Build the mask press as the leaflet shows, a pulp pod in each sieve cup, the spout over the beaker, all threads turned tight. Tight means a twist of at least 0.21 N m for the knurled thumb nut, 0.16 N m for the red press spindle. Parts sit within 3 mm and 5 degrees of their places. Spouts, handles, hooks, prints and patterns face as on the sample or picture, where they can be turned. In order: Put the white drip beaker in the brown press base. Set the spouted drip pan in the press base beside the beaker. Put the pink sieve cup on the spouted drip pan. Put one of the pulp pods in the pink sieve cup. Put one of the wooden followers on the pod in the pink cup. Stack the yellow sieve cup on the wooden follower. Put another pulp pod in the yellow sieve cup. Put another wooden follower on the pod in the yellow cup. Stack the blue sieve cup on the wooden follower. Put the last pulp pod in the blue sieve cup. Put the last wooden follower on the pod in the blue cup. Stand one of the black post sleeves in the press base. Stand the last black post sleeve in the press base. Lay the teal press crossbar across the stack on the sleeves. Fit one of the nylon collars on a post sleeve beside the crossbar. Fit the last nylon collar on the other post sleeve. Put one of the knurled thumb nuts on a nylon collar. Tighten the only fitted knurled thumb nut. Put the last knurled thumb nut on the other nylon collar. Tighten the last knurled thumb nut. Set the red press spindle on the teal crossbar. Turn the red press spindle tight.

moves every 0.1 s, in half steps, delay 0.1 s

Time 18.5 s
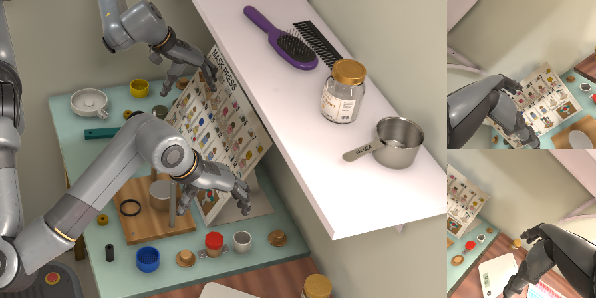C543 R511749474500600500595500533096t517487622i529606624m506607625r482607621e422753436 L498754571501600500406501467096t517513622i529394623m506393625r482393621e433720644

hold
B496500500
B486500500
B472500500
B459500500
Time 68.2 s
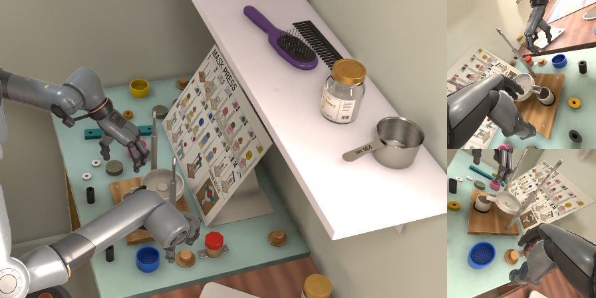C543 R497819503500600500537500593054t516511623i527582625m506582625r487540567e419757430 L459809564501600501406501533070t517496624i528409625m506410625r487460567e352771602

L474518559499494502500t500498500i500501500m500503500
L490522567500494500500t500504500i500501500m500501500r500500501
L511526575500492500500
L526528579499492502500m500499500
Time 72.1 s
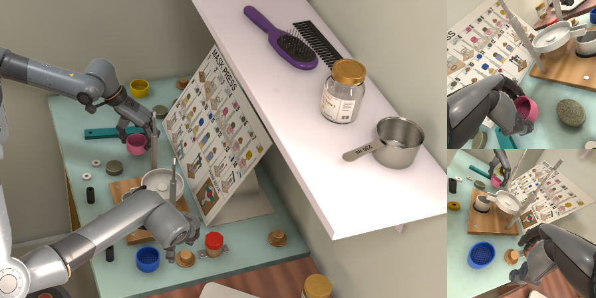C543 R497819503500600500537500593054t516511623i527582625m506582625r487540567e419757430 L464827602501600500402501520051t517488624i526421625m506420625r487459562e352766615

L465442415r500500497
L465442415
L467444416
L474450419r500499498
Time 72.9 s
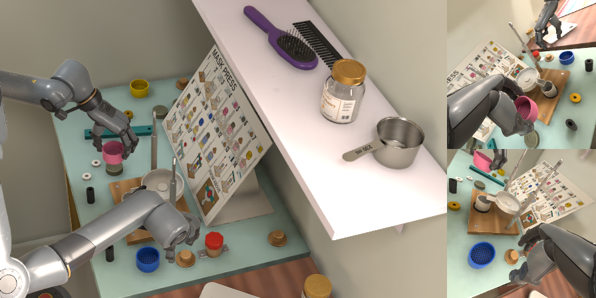C543 R497819503500600500537500593054t516511623i527582625m506582625r487540567e419757430 L454805568501600501402501520051t517488624i526421625m506420625r487459557e345770600

L567500462
L585510469
L597516474
L594518479e596500502
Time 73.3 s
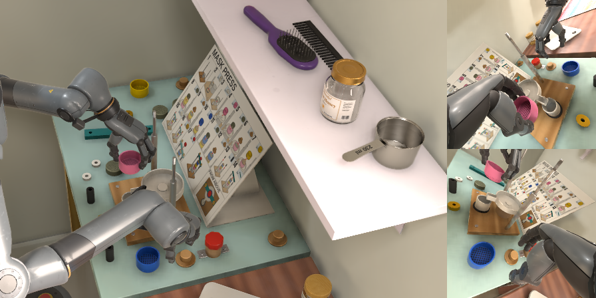C543 R497819503500600500537500593054t516511623i527582625m506582625r487540567e419757430 L465804559501600501402500520051t517488624i526421625m506420625r486457556e361774595

L582518483e585494513
L554518489e557492514
L527520496e529494514
L509522499e511494515
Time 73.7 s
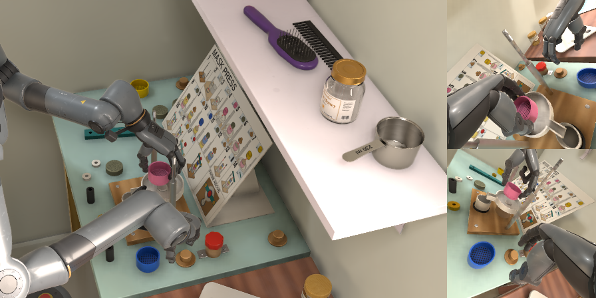C543 R497819503500600500537500593054t516511623i527582625m506582625r487540567e419757430 L484808555500600501402500520051t517488624i526421625m506420625r486457556e379774595

L502520501e505496515
L502514501e503498510
hold
hold
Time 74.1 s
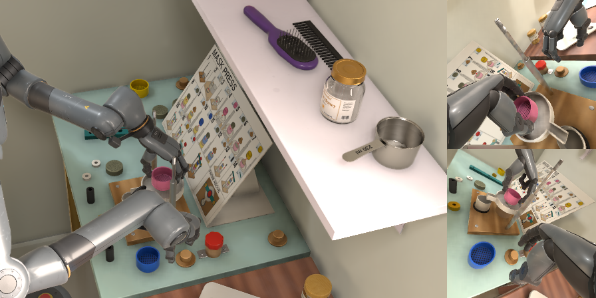C543 R497819503500600500537500593054t516511623i527582625m506582625r487540567e419757430 L486812555501600501402501520051t517488624i526421625m506420625r486457556e381773598

hold
hold
L498502499503500499500
L499506497504500500500
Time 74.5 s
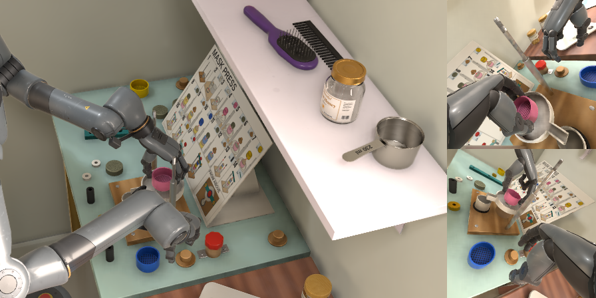C543 R497819503500600500537500593054t516511623i527582625m506582625r487540567e419757430 L486813555501600500402501520051t517488624i526421625m506420625r486457556e381773598

L501510498
L500508500
L500508500
L500508500
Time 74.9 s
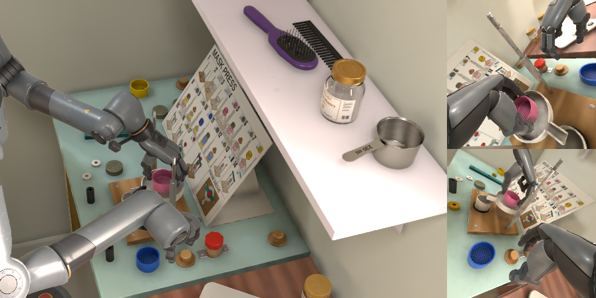C543 R497819503500600500537500593054t516511623i527582625m506582625r487540567e419757430 L486814555501600502402500520051t517488624i526421625m506420625r486457556e381773598

L500508500
L500508500
hold
hold
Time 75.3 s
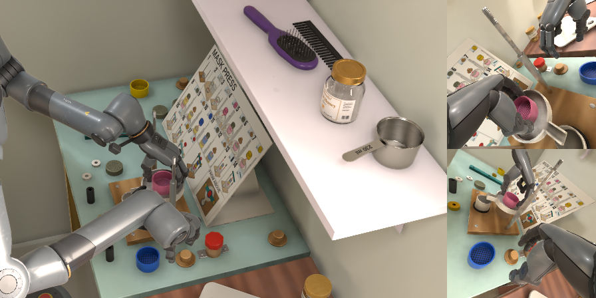C543 R497819503500600500537500593054t516511623i527582625m506582625r487540567e419757430 L486816555501600502402501520051t517488624i526421625m506420625r486457556e381773597

Lt501491500i500504500m500506499
Lt500497500i500501500m500502500
Lt500501500i500499500m500499500
Lt500501500i500498500m500498500
Lt500502500i500498500m500498500
Lt500502500i500497500m500498500
Lt500505500i501493500m500494500r500501502
Lt500505500i501492500m500493500r500502505
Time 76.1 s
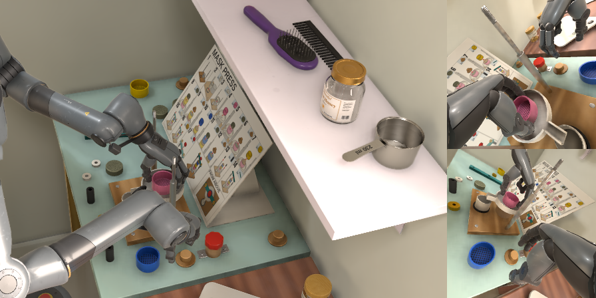C543 R497819503500600500537500593054t516511623i527582625m506582625r487540567e419757430 L486816555501600502402500520056t517491624i527419625m506418625r486457556e380773597

Lr500503506
Lr500502507
L500496500r500501505
L500480500r500500504
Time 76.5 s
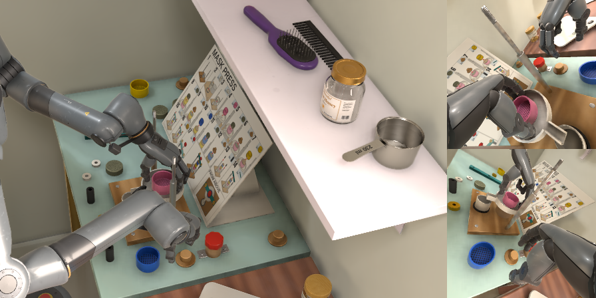C543 R497819503500600500537500593054t516511623i527582625m506582625r487540567e419757430 L486816555501600502402500520068t517495624i527411625m506411625r487460562e380773597

L497462501
L488448504498496499500
L472446506497490501500r500500501
L444464510497480501500
